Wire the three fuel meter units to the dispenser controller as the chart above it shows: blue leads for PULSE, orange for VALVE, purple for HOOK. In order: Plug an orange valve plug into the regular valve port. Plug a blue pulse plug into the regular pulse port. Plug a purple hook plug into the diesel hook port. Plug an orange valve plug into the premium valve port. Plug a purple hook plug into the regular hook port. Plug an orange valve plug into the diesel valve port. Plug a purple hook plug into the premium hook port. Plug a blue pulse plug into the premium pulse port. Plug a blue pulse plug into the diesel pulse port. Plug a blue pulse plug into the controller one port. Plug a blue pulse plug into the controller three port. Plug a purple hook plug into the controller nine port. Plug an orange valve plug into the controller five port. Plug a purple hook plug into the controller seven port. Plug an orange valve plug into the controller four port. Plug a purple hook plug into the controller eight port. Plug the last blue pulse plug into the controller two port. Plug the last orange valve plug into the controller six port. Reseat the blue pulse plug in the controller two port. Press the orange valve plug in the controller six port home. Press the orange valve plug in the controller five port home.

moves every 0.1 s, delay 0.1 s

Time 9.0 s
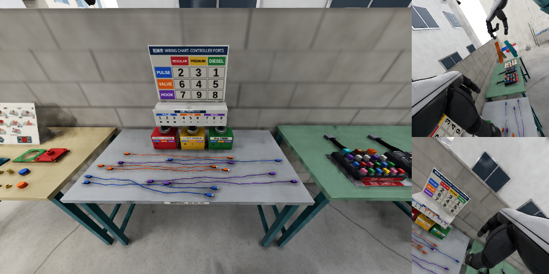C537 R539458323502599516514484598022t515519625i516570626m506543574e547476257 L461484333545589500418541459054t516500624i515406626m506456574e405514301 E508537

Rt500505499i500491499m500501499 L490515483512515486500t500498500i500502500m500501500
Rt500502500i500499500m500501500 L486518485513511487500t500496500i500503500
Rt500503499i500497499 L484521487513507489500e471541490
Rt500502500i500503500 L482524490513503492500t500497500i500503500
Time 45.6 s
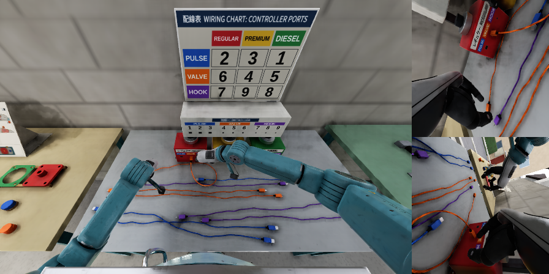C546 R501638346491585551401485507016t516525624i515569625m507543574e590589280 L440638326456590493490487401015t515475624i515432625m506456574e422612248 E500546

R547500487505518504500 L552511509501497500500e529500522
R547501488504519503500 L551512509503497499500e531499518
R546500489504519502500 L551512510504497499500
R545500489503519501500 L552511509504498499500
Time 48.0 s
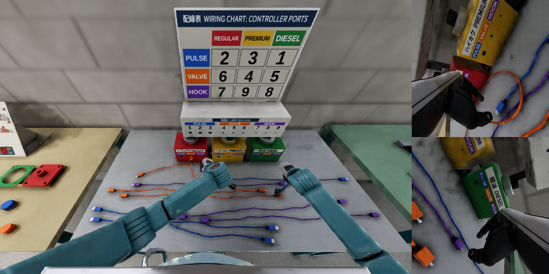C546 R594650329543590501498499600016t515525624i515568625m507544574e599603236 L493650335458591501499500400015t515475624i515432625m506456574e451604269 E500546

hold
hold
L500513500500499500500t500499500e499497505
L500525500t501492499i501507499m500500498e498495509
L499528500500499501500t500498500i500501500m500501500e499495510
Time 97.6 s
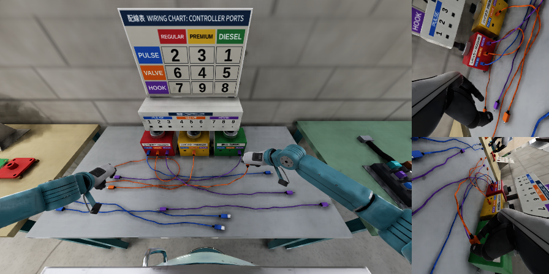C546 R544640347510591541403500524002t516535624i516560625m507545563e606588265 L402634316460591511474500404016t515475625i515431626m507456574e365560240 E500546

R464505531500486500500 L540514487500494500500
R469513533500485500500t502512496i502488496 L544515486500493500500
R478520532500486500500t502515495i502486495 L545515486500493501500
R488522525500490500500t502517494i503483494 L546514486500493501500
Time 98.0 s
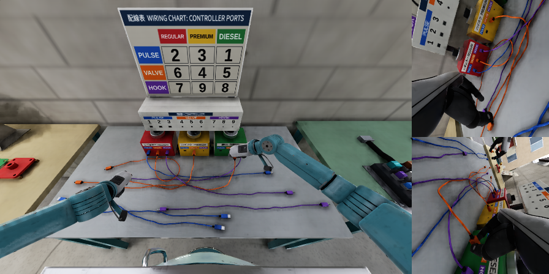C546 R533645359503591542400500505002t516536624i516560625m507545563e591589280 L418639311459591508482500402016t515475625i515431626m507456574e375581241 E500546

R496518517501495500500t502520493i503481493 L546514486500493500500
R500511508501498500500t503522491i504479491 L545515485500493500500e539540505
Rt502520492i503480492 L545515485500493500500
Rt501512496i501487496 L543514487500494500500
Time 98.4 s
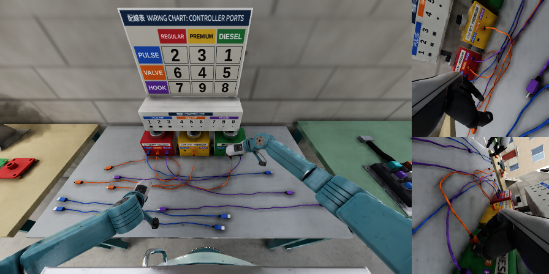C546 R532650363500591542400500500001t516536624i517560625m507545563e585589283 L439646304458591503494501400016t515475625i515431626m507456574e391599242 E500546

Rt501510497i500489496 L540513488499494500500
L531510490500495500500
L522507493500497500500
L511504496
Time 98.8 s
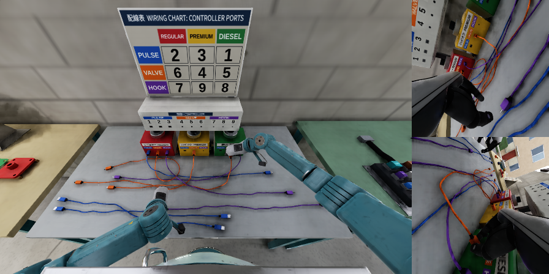C546 R532650363500591543400500500002t516536624i516560625m507545563e585589283 L450650300458591500500500400016t515475625i515431626m507456574e405607242 E500546

L504502499
hold
hold
hold
R501501503499501500500
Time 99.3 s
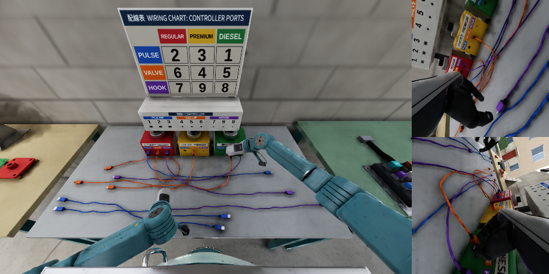C546 R532650363500591542400500500002t516535624i516560625m507545563e585589283 L452650300458591500500500400016t515475625i515431626m507456574e406608242 E500546

R501501505497501500500
R500500506
R500499506
R500500506
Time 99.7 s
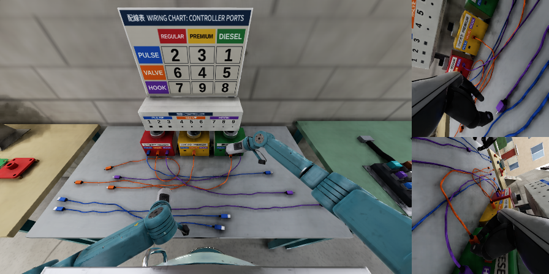C546 R532650365501592540400500501002t516535624i516560625m507545563e582588285 L452650300458591500500500400016t515475625i515431626m507456574e406608242 E500546

R500500506
hold
Rt501512496i501488496
R501500502t501515495i502486495
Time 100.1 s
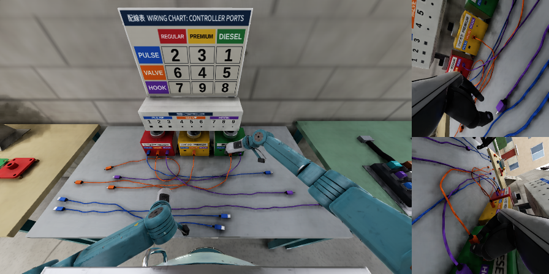C546 R532650367501592540400500501002t516535624i516560625m507545563e581588287 L451650300458591500500500400016t515475625i515431626m507456574e406608242 E500546

Rt501518494i502483494
Rt501520492i503481493
Rt502522491i504479491
Rt502524490i505476490
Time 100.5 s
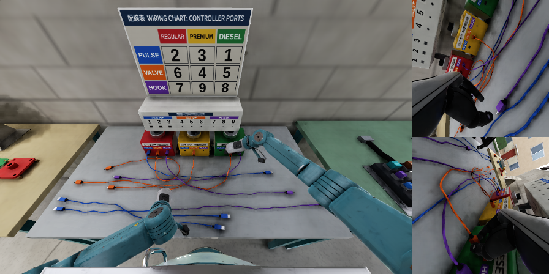C546 R532650367501592540400500501001t517537624i516560625m507545563e581588287 L451650300458591500500500400016t515475625i515431626m507456574e406608242 E500546

R501500503500499500500t502526489i505473488
R502500505501495500500t502526488i505473487
R502500506501493500500t502527488
R502500506500493500500i505473487
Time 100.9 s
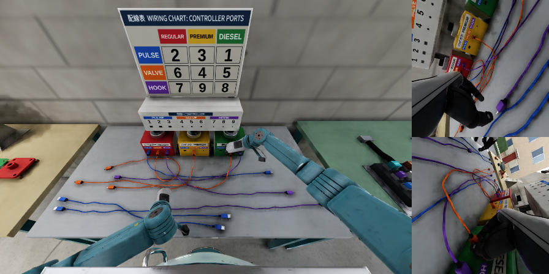C546 R532650368498592540400500495001t517537624i517560625m507545563e579587288 L451650300458591500500500400016t515475625i515431626m507456574e406608242 E500546

R502500507500494500500
R502500507501494500500
R502500508501495499500
R503500508501495499500
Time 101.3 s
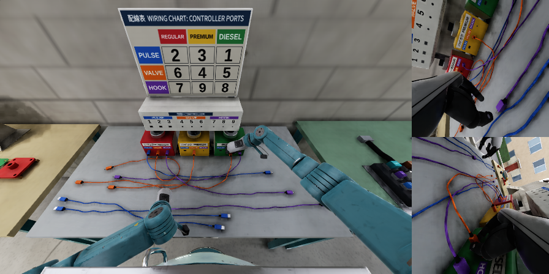C546 R533650369494592539401500486001t518537624i516560625m507545563e575584292 L452650300458591500500500400016t515475625i515431626m507456574e406608243 E500546

R503501508501495500500
R503501507501495500500t499526488
R503501507501496500500
hold
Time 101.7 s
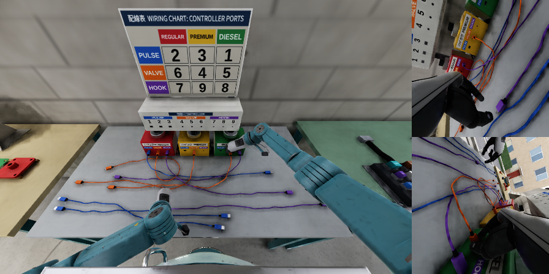C546 R533650370491592539402499478000t520538623i515561625m507545563e571582295 L452650300458591500500500400016t515475625i515431626m507456574e406608243 E500546

Rt497524489
hold
hold
R502501502t497512496i502485495 L500513502500499500500t500498500i500502500
R502501498t500501500i500499500 L500525502
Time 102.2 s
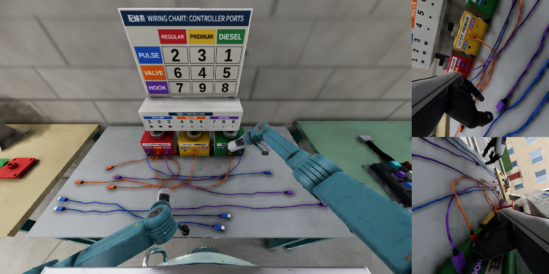C546 R533650370491592539402500478000t520539623i515562625m507545563e572582295 L451652300458591500500500400016t516475625i515431626m507456574e407608242 E500546

R502501498t500499500i500501500 L501528502500499500500
R502501498t500499500i500501500 L501523501500499500500t500497500i500504500e503501501
R501501497t500498500i500501500 L500514500t499495500i500507500
R501499497t500497500i500501500 L499506500t499495500
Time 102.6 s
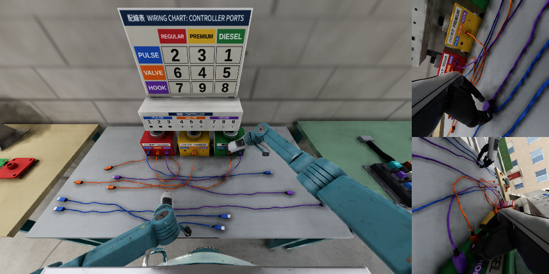C546 R533650368491591539402500478003t520537624i515565626m507545563e574583292 L452662300458591499502500400010t516471625i515436626m507456574e408609242 E500546

R501489493t498491500i500505499m500499504 Lt500495500i501507500
R500478489t497491500i500506499 L500502500t500495500i501508500
R499473485t496492501m500499508 Lt500495500i501508500
R499474486i500500501m500499507 Lt500495499i501508498
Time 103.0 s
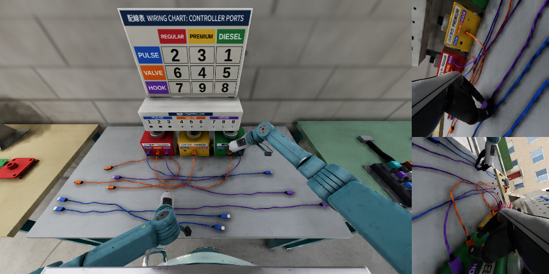C546 R533643364491591540402500479014t517528624i515571625m507544567e583585288 L452662301458591500502501400004t515468625i515441627m507456574e408609242 E500546

R500484491m500500506 Lt502483495i503519493m500500498
Rt499499500i500497500m500500502 Lt503473490i505529487m500500497
Rm500500502 Lt504470488i506531486m500500497
Lm500500497
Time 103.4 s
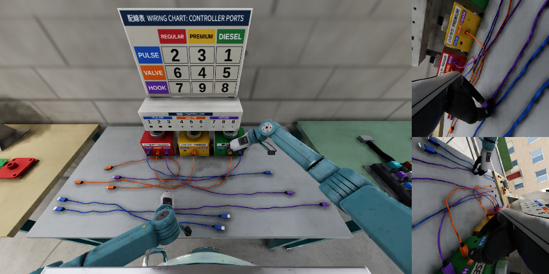C546 R533639362491591540402500478015t515526625i515568625m507543572e587584286 L452662301458591500502501400002t514466625i516443627m507456572e408609242 E500546

Lm500500497
Lm500500497
Lm500500497
R499499501
Lm500500497
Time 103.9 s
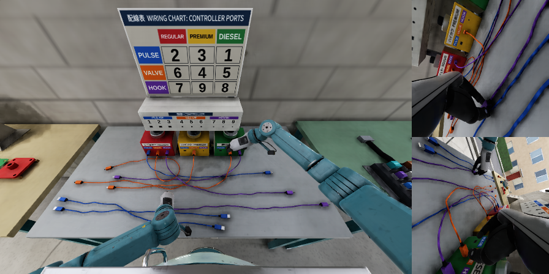C546 R533638362491591540402500478015t515526624i515568625m507543574e586584287 L452662301458591500502501400002t514466625i516443627m507456567e408609242 E500546

hold
Lm500500497
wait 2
R507500495501504501500 L499491498498503500500m500499498
R515499490502509503500 L500479499497507500500
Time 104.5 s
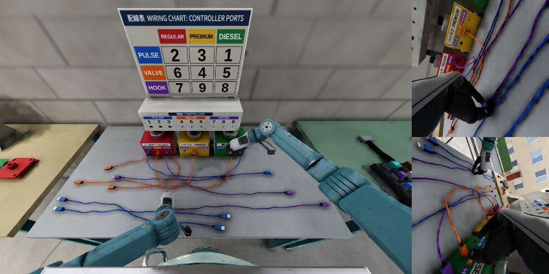C546 R534638361492591540402500481015t515526624i515568625m507543574e588585285 L452661300458591499500499400002t514466625i516443627m507456564e408608242 E500546

R523498484504513504500e535506470 L504470505497512500500t504474490i505527488
R528498480505516505500 L510469512496516501500t503481494i504520492
R530498478505517505500 L515474519495518501500t502485495i503517494
R530498478505518504500 L519479524495519501500
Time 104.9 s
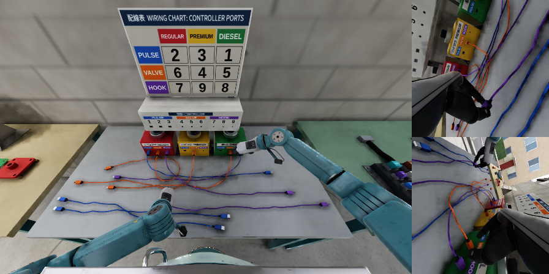C546 R543637355495588546400495499015t515526624i515568625m507543574e603587271 L454650304457590503482495402002t514466625i521444627m507455563e404606248 E500546

R530497479505518503500 L521483527496519501500t504485496
R529497479505518502500 L522486527497519501500t506484496
R529498479504518502500 L521489527497519501500
R528498479503519501500 L522491527498519501500
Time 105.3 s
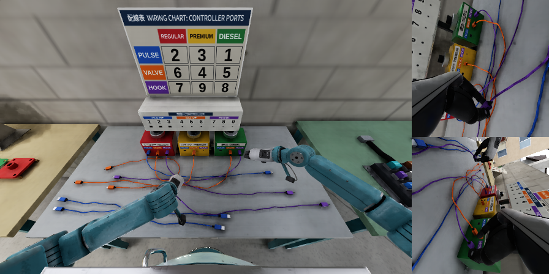C546 R558636345506584553405489528015t515525624i515568625m507543574e615585254 L464642317457590511453488413003t514467625i517443627m507455562e407603260 E500546

R528497480501519500500 L522493528499519500500i502516494e506489526
R527497481500519500500 L522496527500519500500t503481494i502519493e505489525
R527498481500519500500 L521498527500519499500t504478492i503522491
R527498482499520500500 L520499526500519499500t504475491i504524490
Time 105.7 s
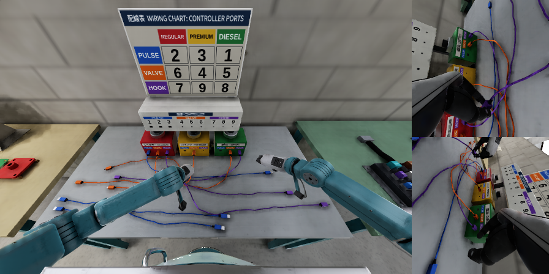C546 R569635338519584551414489550015t515525624i515568625m507543574e618586240 L473641327460590520433487427003t515467625i516443627m507455562e410599270 E500546

R527497483498520499500 L519499526501519498500t504473490i505526489
R527497483497519499500 L520501526501519498500t504471488i506529486
R526497483496519500500 L519502525501519497500t504470488i506530486
R525498484495519501500 L519501525501519497500
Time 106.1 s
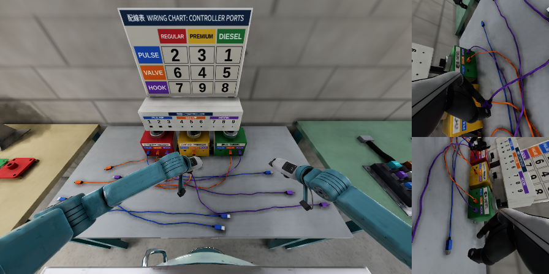C546 R581633330532585541432491573015t515525624i515568625m507543574e616588229 L482641339469590531415489448002t514467625i516443627m507455562e413595278 E500546

R525498485495519501500e492508485 L518501524501519496500
R524497485494519501500e492507487 L518502524501519496500
R524497485494518501500 L517504524501519496500
R523497486495517502500 L516505524501519496500
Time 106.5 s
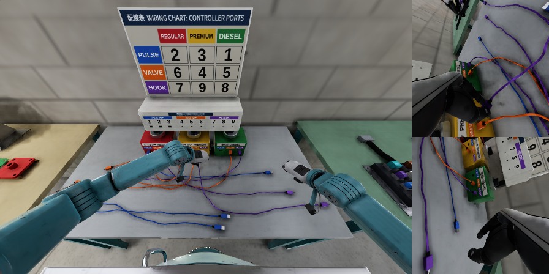C546 R591632322539589524455496589015t515525624i515568625m507543574e613590224 L490642349483591539404493474002t514467625i516443627m507455562e417589286 E500546

R520499488496513502500 L511511523500519496500
R515499491497509501500 L506515521500517496500
R508499495 L502518518501510497500
L500518514501504498500
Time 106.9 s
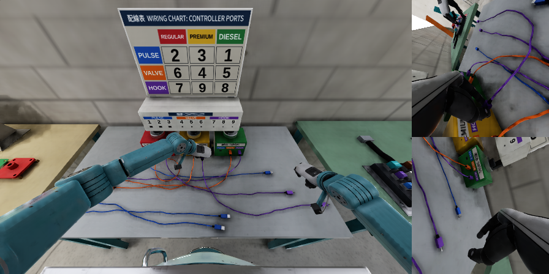C546 R599632317540591512471500596015t515525624i515568625m507543574e613590221 L495647359498591541400499498002t514467625i516443627m507455562e424586292 E500546

L500512508
R500500500 Lt503477491i504523490
Lt502484495i503516494
hold
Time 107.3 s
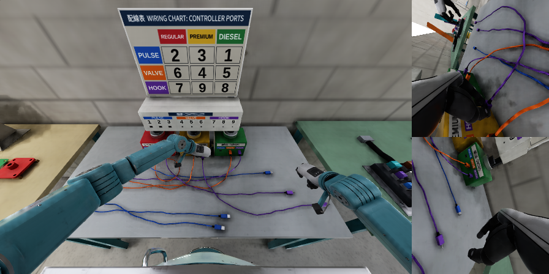C546 R599632317541591512471500596015t515525624i515568625m507543574e613590221 L495651362500591542400500500003t514467625i517443627m507455562e428586292 E500546

hold
hold
hold
hold
L500499502500498500500
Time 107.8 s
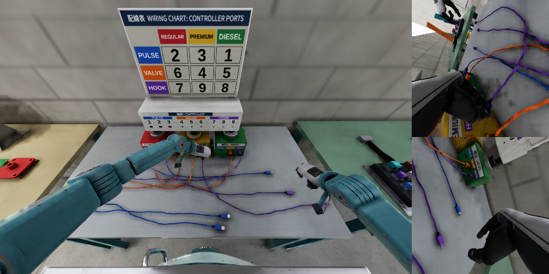C546 R599632317541591512471500596015t515525624i515568625m507543574e613590221 L495651362500591542400500500003t514467625i517443627m507455562e427586292 E500546

L501498503499496500500
L502497504499495500500
L502498504500495500500
L501499505500496500500
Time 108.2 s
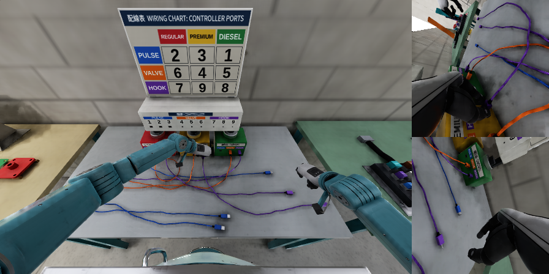C546 R599632317541591512471500596015t515525624i515568625m507543574e613590221 L495650363497591541400500494003t514467625i517443627m507455562e428586292 E500546

L500499505
L500499506
L500500506
hold
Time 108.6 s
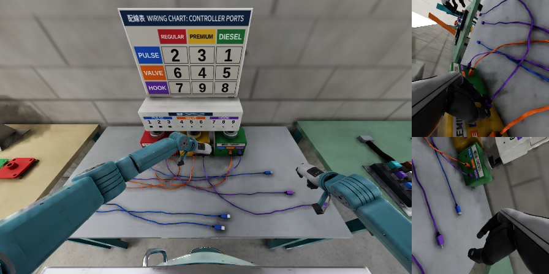C546 R599632317541591512471500596015t515525624i515568625m507543574e613590221 L495650366497591541400500492003t514467625i517443627m507455562e430585293 E500546

hold
Lt502481494i502519493
Lt503479493i503522492
Lt503476491i504524490
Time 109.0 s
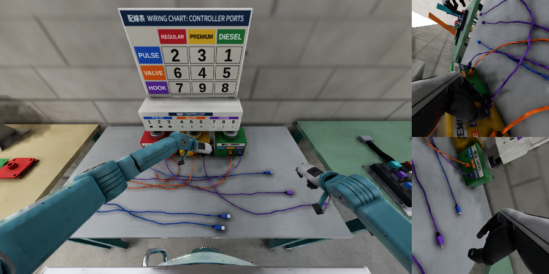C546 R599632317541591512471500596015t515525624i515568625m507543574e613590221 L495650366497591541400500492003t514467625i516443627m507455562e431585293 E500546

Lt503474490i505527488
L499501502500502500500t504468486i506533484
L498501504500506500500t503474490i503526489
L498500506500508500500t503472489i504528488
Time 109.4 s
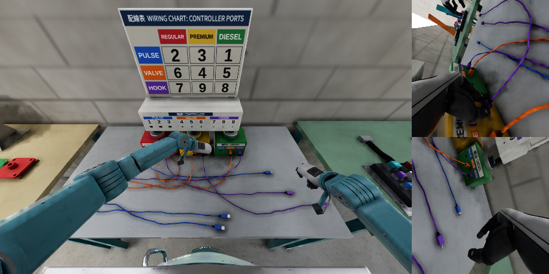C546 R599632317541591512471500596015t515525624i515568625m507543574e613590221 L495650366498591541400500496002t514466625i516443627m507455562e432584294 E500546

L498500507500508500500t504470487i506531485
L498500506500507500500t504467485i506534482
L498500507501507500500
L498501508501506500500
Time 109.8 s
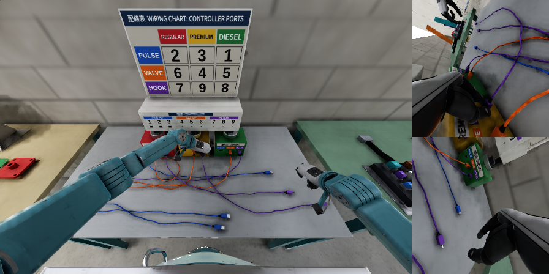C546 R599632317541590512471500596015t515525624i515568625m507543574e613590221 L495650368503591540400500507002t516466625i516443627m507455562e435583295 E500546

L497501508501506500500
L497501508501506500500
L497501509501506501500t499469486i506534483
L497501509501504501500
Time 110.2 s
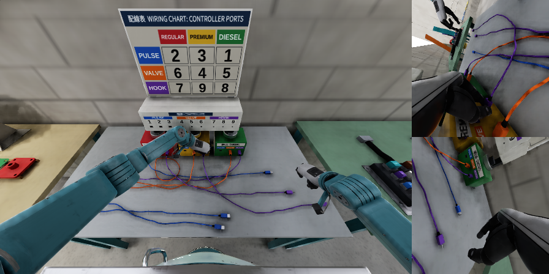C546 R599632317541590512471500596015t515525624i515568625m507543574e613590222 L495650369507591540401500516001t519465625i516442627m507455562e441580297 E500546

Lt500469486
hold
hold
Re506495502
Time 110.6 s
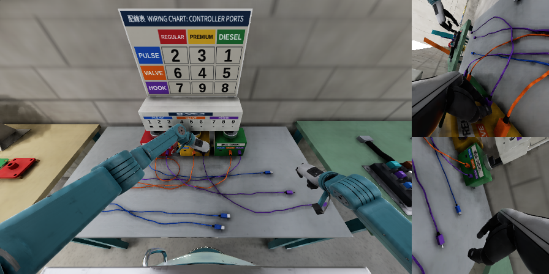C546 R599632317541591512471500596015t515525624i515568625m507543574e613590222 L495650370507591540402500518001t519465625i516442627m507455562e443579298 E500546

Re516483506
Re522473509
Re523470512
Re521470514
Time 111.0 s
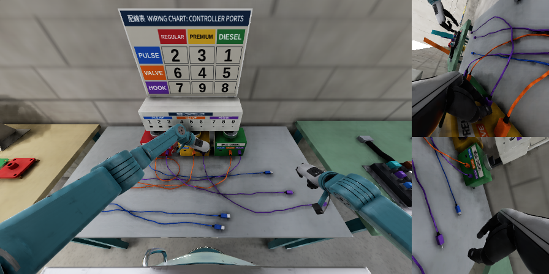C546 R599632317541590512471500596015t515525624i515568625m507543574e621581225 L495650370507591540402500518001t519465625i516442627m507455562e442579298 E500546

Re519469515
R499500502e516470516
R495502500499501500500e509482514 L497501503t499481493i503522491
R485504497498503500500e497507509 L497501500t500497499i501504499
